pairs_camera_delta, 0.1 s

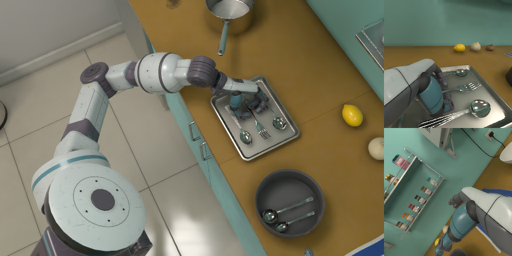R 359 329 1189, 20 -85 48, 98 19 -7, 119, tips 21 -14 152, 30 130 154, 6 130 155. L 213 -44 1675, 32 81 50, -90 42 -11, 7, tips 25 -39 133, 26 -78 135, 8 -54 93. Camera 1525, -8 -41 -91

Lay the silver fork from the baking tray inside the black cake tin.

R: position x=+0 y=+0 z=+0 | L: position x=+0 y=+0 z=+0 rotation rx=+0.0 ry=+0.1 rz=+0.0 grip=-3 thumb thumb_x=-1 thumb_y=-4 thumb_z=+0 index index_x=+0 index_y=+3 index_z=+0 middle middle_x=+0 middle_y=+0 middle_z=+0
